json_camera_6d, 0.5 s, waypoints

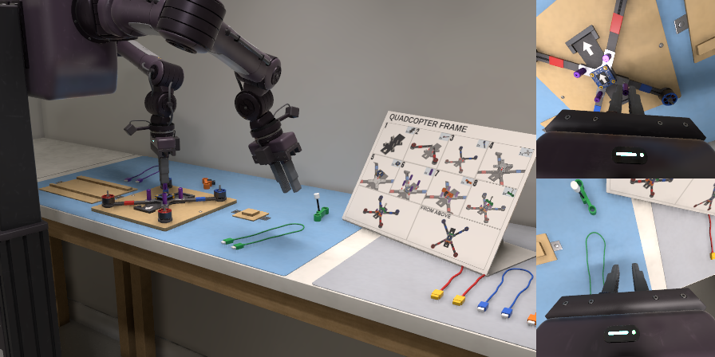R 51 18 1310, 39 88 28, 67 -6 -74, 22. L -288 -1 1619, 0 96 27, -38 -25 89, 10. Base. Camera 494, -1 -96 -26
{"right": {"position": [0.051, 0.018, 1.310], "rotation": [0.634, -0.474, 0.610, 0.669, -0.058, -0.741], "gripper": 0.022}, "left": {"position": [-0.288, -0.001, 1.619], "rotation": [-0.927, 0.099, -0.363, -0.376, -0.248, 0.893], "gripper": 0.010}, "base": [0.000, 0.000, 0.000]}

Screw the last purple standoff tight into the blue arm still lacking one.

{"right": {"position": [0.050, 0.017, 1.310], "rotation": [0.635, -0.476, 0.609, 0.669, -0.056, -0.741], "gripper": 0.022}, "left": {"position": [-0.286, 0.011, 1.618], "rotation": [-0.930, 0.096, -0.355, -0.368, -0.250, 0.896], "gripper": 0.000}, "base": [0.000, -0.001, 0.000]}
